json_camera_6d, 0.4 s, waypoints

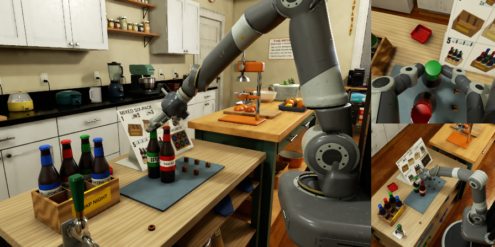R -124 12 1035, -64 63 45, 42 -21 89, 29, tips 0 -28 176, 30 121 161, 0 24 178, -30 125 157. Base. Camera 475, -1 -97 -23
{"arm": {"position": [-0.124, 0.012, 1.035], "rotation": [-0.647, -0.752, 0.127, 0.416, -0.209, 0.885], "gripper": 0.029, "thumb": [0.000, -0.028, 0.176], "index": [0.030, 0.121, 0.161], "middle": [0.000, 0.024, 0.178], "ring": [-0.030, 0.125, 0.157]}, "base": [0.000, 0.000, 0.000]}

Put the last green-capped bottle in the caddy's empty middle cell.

{"arm": {"position": [-0.125, 0.013, 1.036], "rotation": [-0.647, -0.752, 0.127, 0.416, -0.208, 0.885], "gripper": 0.009, "thumb": [0.000, -0.027, 0.176], "index": [0.030, 0.125, 0.156], "middle": [0.000, 0.020, 0.177], "ring": [-0.030, 0.125, 0.157]}, "base": [0.000, 0.000, 0.000]}
